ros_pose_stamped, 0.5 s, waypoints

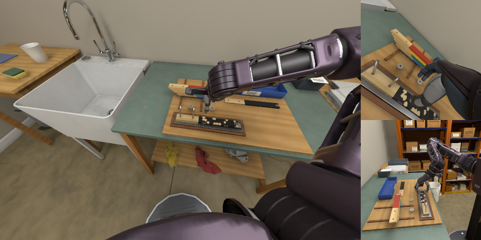R 440 -175 969, 1 0 -100, 94 -34 0, 45, tips 12 10 104, 20 68 105, 5 68 105, -8 34 55, -17 33 50. Base. Camera 124 -16 1304, 61 -11 -78, -18 -98 0
pose: {position: {x: 0.4398, y: -0.1755, z: 0.9686}, orientation: {x: 0.818, y: 0.576, z: 0.004, w: 0.000}}
gripper: {position: 0.0453}
thumb: {thumb_x: 0.0122, thumb_y: 0.0103, thumb_z: 0.1044}
index: {index_x: 0.0202, index_y: 0.0685, index_z: 0.1055}
middle: {middle_x: 0.0050, middle_y: 0.0679, middle_z: 0.1053}
ring: {ring_x: -0.0078, ring_y: 0.0336, ring_z: 0.0555}
little: {little_x: -0.0175, little_y: 0.0330, little_z: 0.0502}
base: {forward: 0.0000, left: 0.0000, turn_left: 0.000}

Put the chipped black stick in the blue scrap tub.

pose: {position: {x: 0.4327, y: -0.1758, z: 0.8911}, orientation: {x: 0.818, y: 0.575, z: -0.001, w: -0.003}}
thumb: {thumb_x: 0.0123, thumb_y: 0.0104, thumb_z: 0.1044}
index: {index_x: 0.0202, index_y: 0.0693, index_z: 0.1055}
middle: {middle_x: 0.0049, middle_y: 0.0679, middle_z: 0.1052}
ring: {ring_x: -0.0079, ring_y: 0.0336, ring_z: 0.0556}
little: {little_x: -0.0178, little_y: 0.0333, little_z: 0.0496}
base: {forward: -0.0001, left: 0.0001, turn_left: 0.000}
